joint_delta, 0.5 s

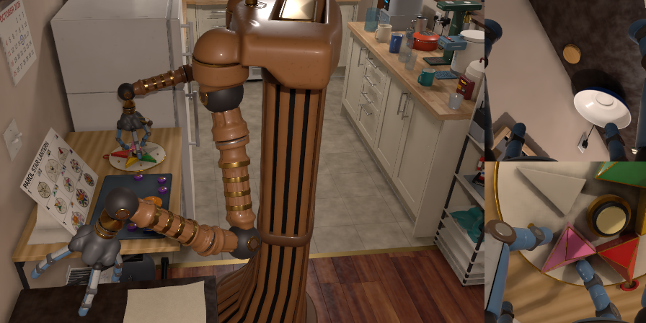R joints 63 59 -99 86 58 -80 -1, 662 -401 28, 0 -1 -100, 86 50 0, 53, tips 0 -36 179, 143 0 160, 0 36 178, -141 0 161. L joints -49 -23 101 132 41 -101 8, 413 626 246, 52 12 -85, -69 -53 -50, 195, tips 0 110 179, 110 0 179, 0 -110 179, -110 0 179. Torso joints 544. Base. Camera -168 1426 1192, 13 -83 -55, -99 -16 0

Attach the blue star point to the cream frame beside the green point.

R510536520554531458523502t500499500i503500498m500502500r496500497 L499499501500500500501500r500500500 B500500500
